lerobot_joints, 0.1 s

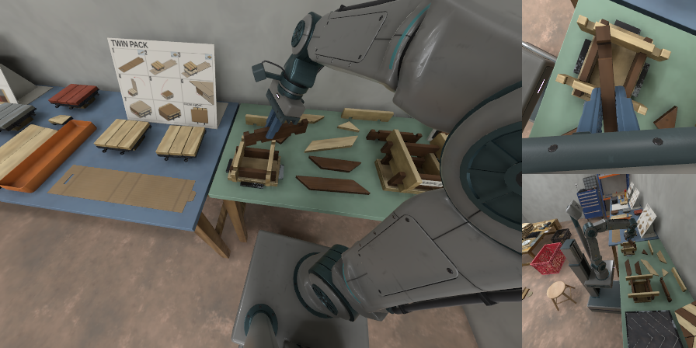R joints -52 -1 -25 108 21 74 78, 362 238 980, -16 32 -93, 85 53 4, 14. Torso joints 321. Base. Camera -8 168 1321, 54 14 -83, 25 -97 0
{"j1.pos": -51.8, "j2.pos": -1.3, "j3.pos": -25.2, "j4.pos": 107.7, "j5.pos": 21.3, "j6.pos": 74.2, "j7.pos": 78.3, "grip.pos": 12, "t1.pos": 321.2, "forward.pos": 0.0, "left.pos": 0.0, "turn_left.pos": 0.0}

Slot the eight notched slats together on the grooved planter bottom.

{"j1.pos": -54.2, "j2.pos": -5.5, "j3.pos": -20.8, "j4.pos": 111.8, "j5.pos": 19.7, "j6.pos": 68.4, "j7.pos": 94.5, "grip.pos": 0, "t1.pos": 321.2, "forward.pos": 0.0, "left.pos": 0.0, "turn_left.pos": 0.0}
